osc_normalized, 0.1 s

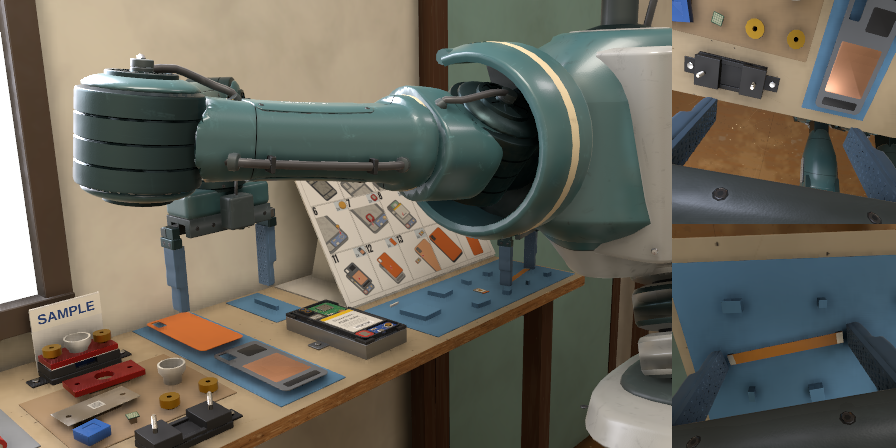R 354 -331 12, 1 0 -100, -19 98 0, 103. L 334 322 154, 0 0 -100, 0 -100 0, 110. Base. Camera -340 779 415, 71 -67 -23, -69 -72 -4

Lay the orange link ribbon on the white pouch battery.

[0.000, -0.001, -0.002, -0.003, -0.001, -0.001, -0.82, 0.000, 0.000, 0.000, 0.000, 0.000, 0.000, -1.00, 0.000, 0.000, 0.000]
